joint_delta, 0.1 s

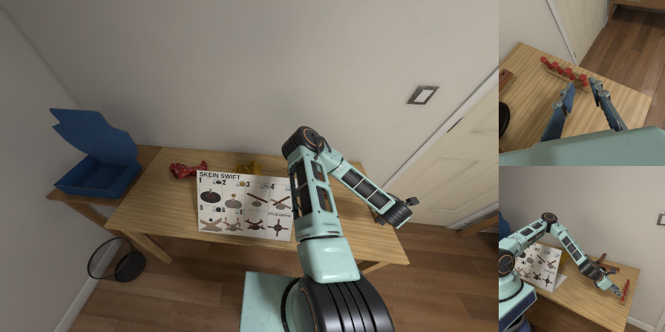R joints -10 80 -65 124 -35 -53 89, 418 -412 103, 44 -52 -74, -76 -65 1, 36. Torso joints 392. Base. Camera -1 144 779, 68 8 -72, 11 -99 0

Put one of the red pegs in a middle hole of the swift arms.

R501502502499502501499500 B500500500
